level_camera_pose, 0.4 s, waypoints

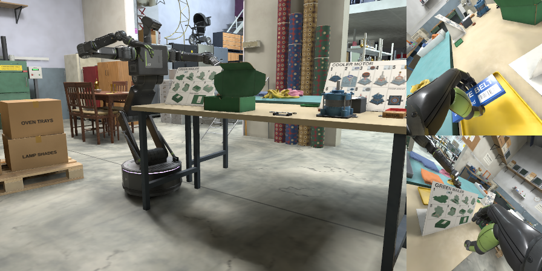R -379 -137 2193, 35 94 1, 94 -35 2, 50, tips 15 14 125, 21 79 125, 4 79 125, -12 80 122, -28 82 109. L 189 108 2339, -1 100 -9, -76 5 65, 50, tips 16 -11 124, 21 -76 125, 4 -76 126, -13 -75 122, -28 -73 109. Base. Camera 968, 0 18 98, 100 1 0
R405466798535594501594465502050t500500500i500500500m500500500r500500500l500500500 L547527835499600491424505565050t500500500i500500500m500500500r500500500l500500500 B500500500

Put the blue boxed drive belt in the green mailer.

Rt500499500 L540500841499599488435509575035t500482498i500508499m500507499r500503499
